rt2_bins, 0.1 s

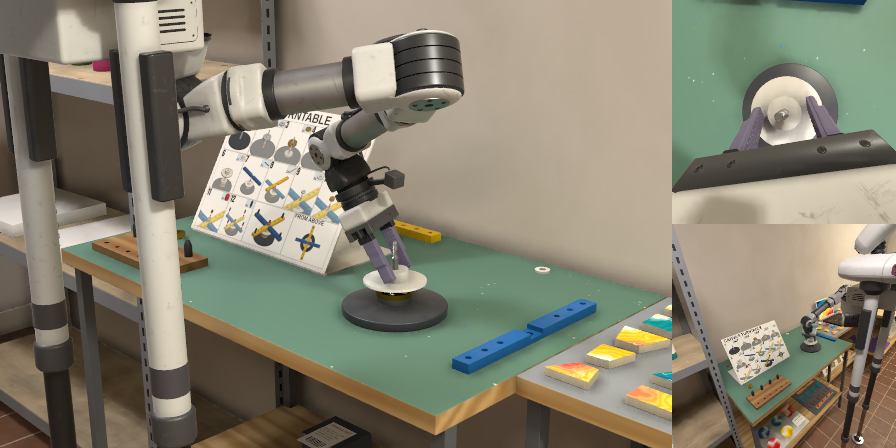R 596 -95 77, 18 -46 -87, -93 -36 0, 60. Base. Camera -483 -1117 603, 65 70 -29, 73 -68 -2

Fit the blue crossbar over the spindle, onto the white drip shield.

0 133 119 136 128 128 118 116 128 128 128
